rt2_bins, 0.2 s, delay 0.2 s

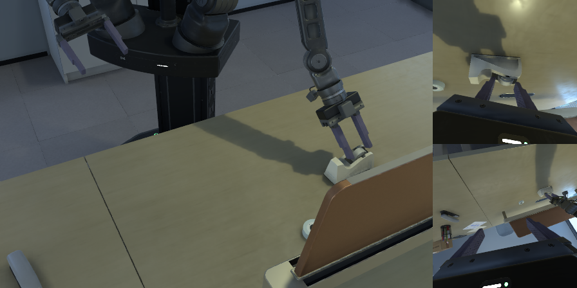R 447 22 286, 45 75 -48, -81 57 14, 110. L 339 688 77, 27 57 -77, -71 66 24, 50. Camera 1389 619 920, -73 -23 -65, -31 95 1

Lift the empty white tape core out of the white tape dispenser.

0 128 128 128 128 128 128 0 127 129 124 128 128 128 140
